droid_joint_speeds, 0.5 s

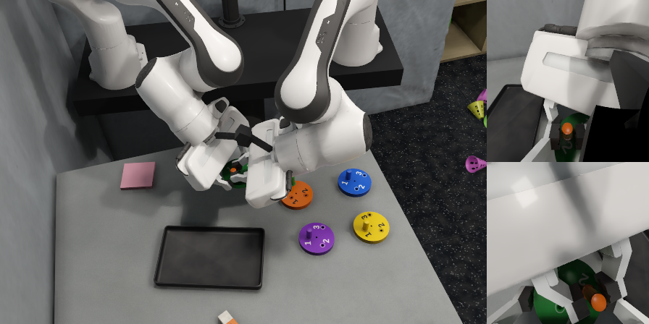R joints 9 28 27 117 73 6 -101, 620 -15 100, 33 56 -77, 86 -50 0, 74. L joints 7 36 17 101 72 57 51, 643 -12 123, -12 -90 -43, -99 14 0, 16. Camera 1338 16 956, -65 -1 -76, 6 100 -7

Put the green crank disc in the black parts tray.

[0.06, 0.09, -0.09, -0.09, -0.04, -0.10, 0.18, 0.20, -0.17, -0.13, -0.08, 0.09, -0.10, 0.21, 0.00, 0.61]
